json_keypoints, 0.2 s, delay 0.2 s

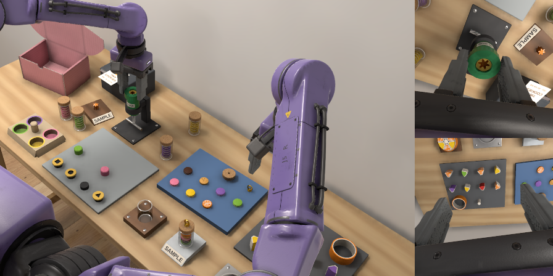R 440 -389 308, 0 0 -100, 0 100 0, 94. L 619 119 137, -1 0 -100, -15 99 0, 42. Base. Camera -163 -599 983, 62 38 -69, 57 -82 7
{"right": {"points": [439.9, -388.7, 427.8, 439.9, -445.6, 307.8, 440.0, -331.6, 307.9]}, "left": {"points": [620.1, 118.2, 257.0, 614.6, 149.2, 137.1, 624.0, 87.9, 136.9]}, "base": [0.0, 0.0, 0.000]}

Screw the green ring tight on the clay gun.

{"right": {"points": [440.0, -388.6, 427.8, 440.0, -445.6, 307.8, 440.1, -331.6, 307.8]}, "left": {"points": [620.0, 119.0, 257.3, 640.5, 135.7, 137.1, 598.3, 101.8, 137.4]}}
